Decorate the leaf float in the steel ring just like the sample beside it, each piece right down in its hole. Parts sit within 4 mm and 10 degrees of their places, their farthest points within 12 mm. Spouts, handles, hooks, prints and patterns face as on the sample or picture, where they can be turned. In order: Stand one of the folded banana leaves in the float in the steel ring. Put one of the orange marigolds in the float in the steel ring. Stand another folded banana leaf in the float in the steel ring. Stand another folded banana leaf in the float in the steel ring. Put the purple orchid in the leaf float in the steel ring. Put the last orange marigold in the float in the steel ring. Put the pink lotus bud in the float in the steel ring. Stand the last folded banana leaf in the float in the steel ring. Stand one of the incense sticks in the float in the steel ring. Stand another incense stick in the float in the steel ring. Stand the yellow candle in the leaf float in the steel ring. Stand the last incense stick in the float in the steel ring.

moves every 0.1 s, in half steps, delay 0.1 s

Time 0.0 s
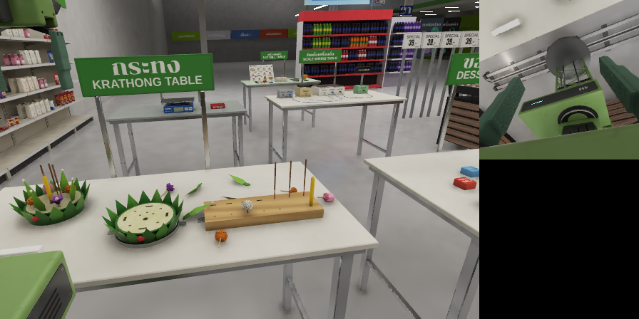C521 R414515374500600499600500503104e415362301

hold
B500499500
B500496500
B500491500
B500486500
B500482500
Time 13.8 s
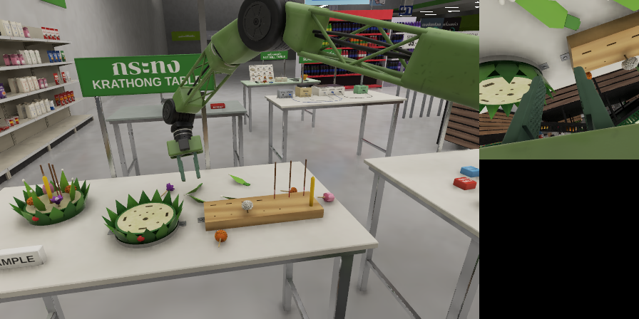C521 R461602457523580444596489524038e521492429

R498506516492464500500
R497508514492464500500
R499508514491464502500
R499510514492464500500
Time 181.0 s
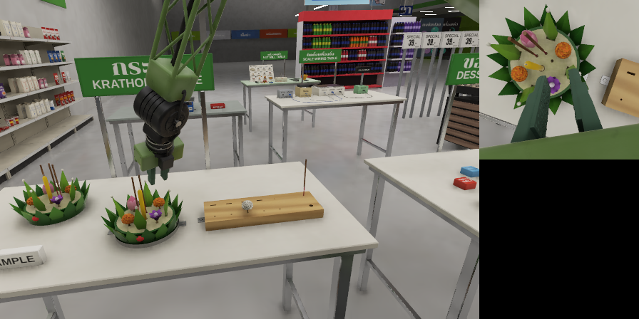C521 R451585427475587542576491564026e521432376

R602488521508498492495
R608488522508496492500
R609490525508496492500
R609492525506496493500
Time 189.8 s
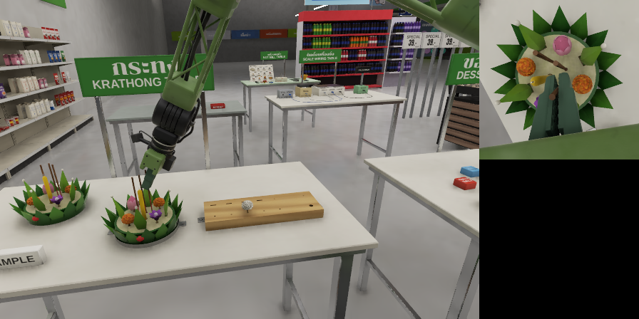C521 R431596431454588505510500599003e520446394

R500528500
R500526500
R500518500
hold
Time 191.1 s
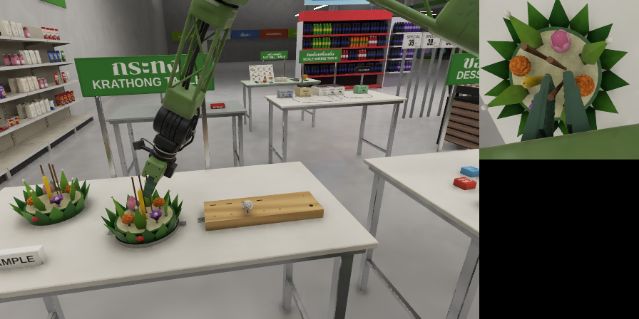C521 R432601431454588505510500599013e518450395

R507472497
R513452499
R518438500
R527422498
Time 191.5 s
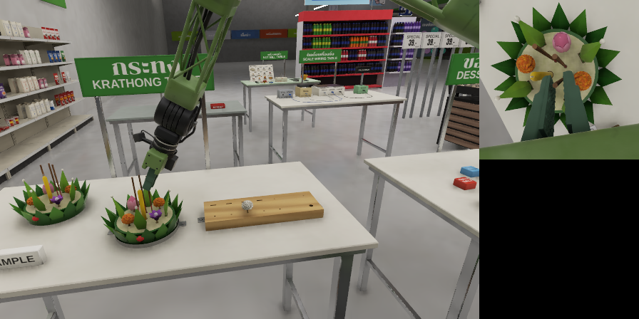C521 R435589430454588505510500599013e522442393

R534410495
R544416494
R552432495500500500540
R548452495500500500540
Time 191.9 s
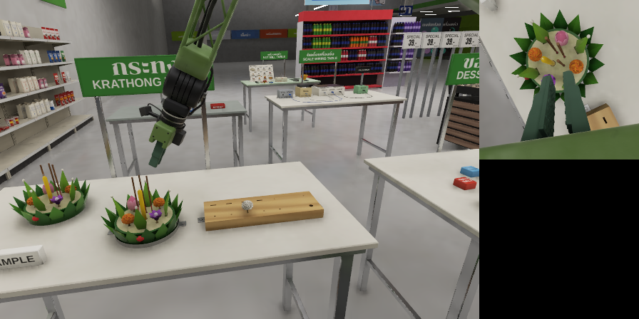C521 R443574429453588505511500599014e534426390

R538466494500500498540
R521484497498500498540
R506498499498500500540
R500502502500500500529
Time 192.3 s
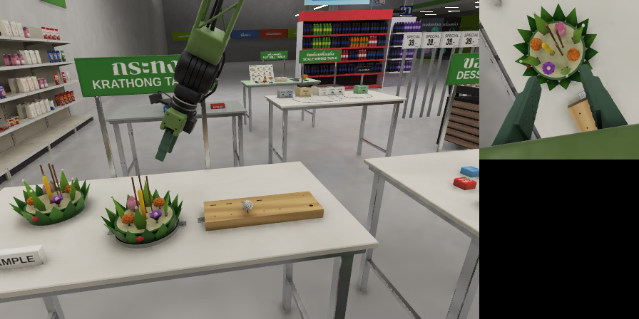C521 R449569429454589505511500599066e538421389

hold
hold
R500500500
hold
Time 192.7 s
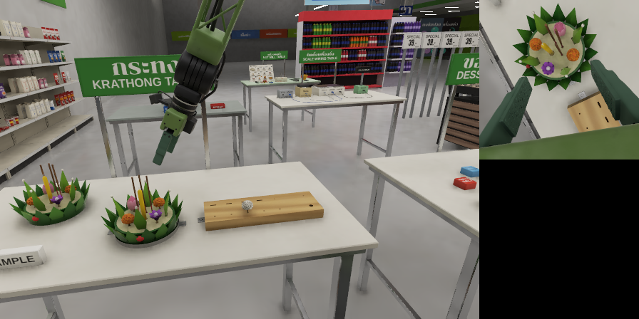C521 R448569429454589505511500599081e538421389

hold
hold
hold
hold
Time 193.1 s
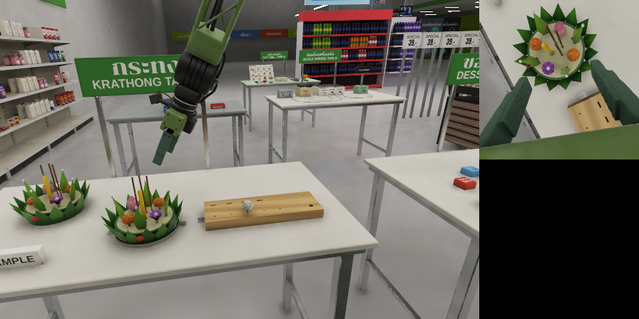C521 R448569429454589505511500599081e538421389

hold
hold
hold
hold
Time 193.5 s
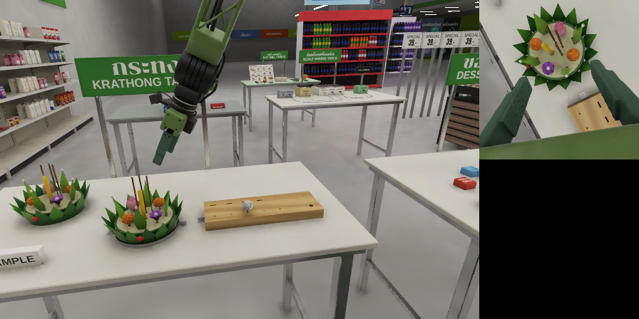C521 R448569429454589505511500599081e538421389

done
